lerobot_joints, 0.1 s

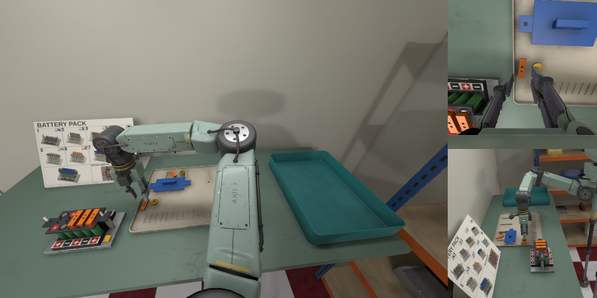R joints 20 108 -92 101 -73 85 79, 656 265 78, 0 0 -100, 2 -100 0, 34. Torso joints 616. Base. Camera 243 -11 562, 81 -10 -58, -12 -99 0
{"j1.pos": 19.9, "j2.pos": 108.1, "j3.pos": -91.8, "j4.pos": 100.9, "j5.pos": -72.6, "j6.pos": 85.0, "j7.pos": 78.8, "grip.pos": 28, "t1.pos": 615.6, "forward.pos": 0.0, "left.pos": 0.0, "turn_left.pos": 0.0}

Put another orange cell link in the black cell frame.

{"j1.pos": 20.1, "j2.pos": 106.8, "j3.pos": -90.4, "j4.pos": 101.0, "j5.pos": -73.7, "j6.pos": 86.5, "j7.pos": 62.2, "grip.pos": 53, "t1.pos": 615.5, "forward.pos": 0.0, "left.pos": 0.0, "turn_left.pos": 0.0}
